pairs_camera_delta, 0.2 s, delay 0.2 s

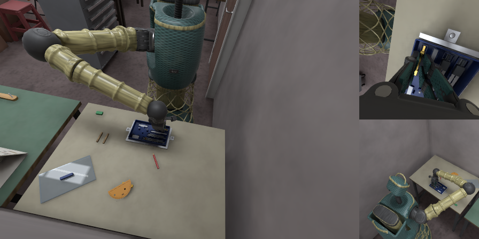R -104 45 888, -5 35 94, -18 92 -35, 12. Base. Camera 776, 10 -59 -80

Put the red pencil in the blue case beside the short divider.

position x=+1 y=-5 z=-35 rotation rx=-0.6 ry=+0.9 rz=+3.6 grip=+21 | base forward=+0 left=+0 turn_left=+0.0
